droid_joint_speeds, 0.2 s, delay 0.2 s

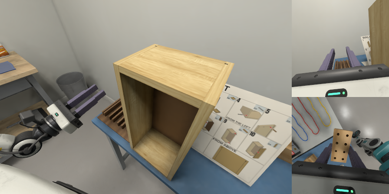R joints 81 127 -49 120 -67 115 -34, 150 -514 271, 0 0 -100, -56 83 0, 60. L joints 61 102 -112 132 -100 -54 161, 420 323 213, 92 -35 18, -36 -93 0, 44. Torso joints 396. Base. Camera 149 27 503, 70 24 -68, 33 -94 0

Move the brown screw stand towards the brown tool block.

[0.01, 0.01, 0.00, 0.00, 0.00, 0.00, -0.01, 0.61, 0.00, 0.02, 0.00, 0.01, -0.01, 0.00, 0.01, 0.66, 0.000, 0.026, 0.005, 0.56]
